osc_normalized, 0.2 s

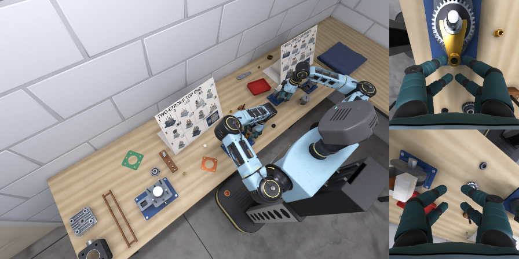R 359 -365 175, -1 -1 -100, -50 87 0, 23, tips 19 -20 131, 19 19 131, -19 20 131, -19 -20 131. L 320 -76 76, 1 15 -99, 100 -5 0, 23, tips 18 20 131, 19 -19 131, -19 -9 128, -19 10 128. Base. Camera 159 538 1068, 34 -31 -88, -61 -79 4

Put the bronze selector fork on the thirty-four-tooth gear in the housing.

[0.185, 0.257, -0.034, 0.008, -0.002, 0.532, 0.58, 0.000, 0.000, 0.000, 0.000, 0.000, 0.000, 0.000, 0.000, 0.000, 0.000, 0.000, 0.000, 0.001, 0.002, 0.079, -0.136, 0.009, 0.000, 0.31, 0.000, 0.067, 0.000, 0.000, -0.069, 0.001, 0.000, -0.093, 0.013, 0.000, 0.093, 0.013, 0.000, 0.000, 0.000]
